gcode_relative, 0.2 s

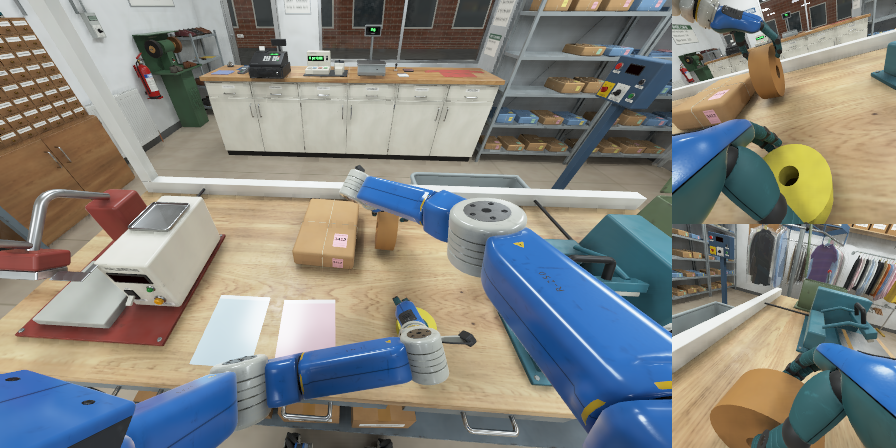R 752 -137 138, 47 -5 -88, -11 -99 0, 74, tips 15 2 124, 21 91 125, 4 91 125. L 437 -191 27, 16 -39 -91, -93 -37 0, 96, tips 15 17 120, 21 -111 121, 4 -112 122. Base. Head 3 42. Camera 137 3 645, 74 4 -67, 5 -100 0

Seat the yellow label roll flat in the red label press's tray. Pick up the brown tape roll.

T1 G91 G1 X0.9 Y0.7 Z-0.5 A0.0 B0.0 C0.0 S74.4
T2 G91 G1 X0.4 Y-0.1 Z-1.2
